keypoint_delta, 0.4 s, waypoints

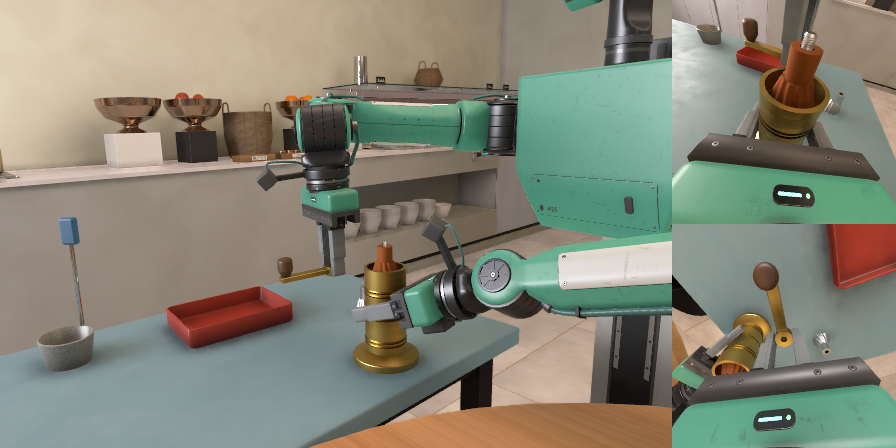R -11 207 725, 4 100 2, -43 0 90, 24. L 49 258 674, -73 34 59, 63 0 78, 59. Camera 334, -1 19 98, 100 3 0

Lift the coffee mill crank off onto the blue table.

R477590517493499524514499481 L499505500494501492507502508
